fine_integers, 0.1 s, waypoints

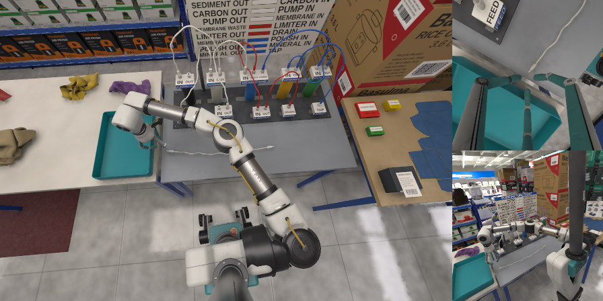R 569 259 878, 9 -6 -99, -99 9 -10, 32, tips 0 -23 199, 20 11 199, -20 11 199. Base. Camera 154 -9 1740, 35 -6 -93, -16 -99 0
56916,25918,87798,-20984,22955,-1728,3229,0,-2264,19921,1970,1103,19929,-1955,1100,19936,0,0,0

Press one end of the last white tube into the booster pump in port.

56452,26804,81998,-19759,24465,52,3287,0,-2296,19916,1930,1137,19879,-2048,1169,19924,-4,-76,3
